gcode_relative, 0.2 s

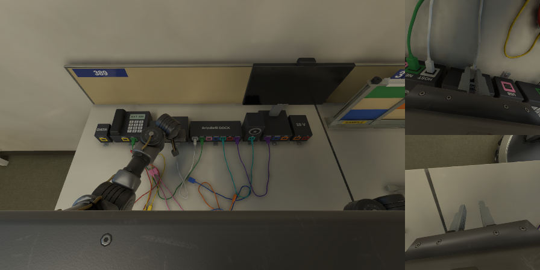R 195 -530 73, 0 0 -100, -17 99 0, 30. L 528 129 44, 18 1 -98, -1 100 0, 12. Base. Head 0 60. Camera 117 0 829, 50 0 -87, 0 -100 0

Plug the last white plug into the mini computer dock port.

T2 G91 G1 X7.7 Y-0.2 Z0.2 A0.0 B0.0 C0.0 S0.0
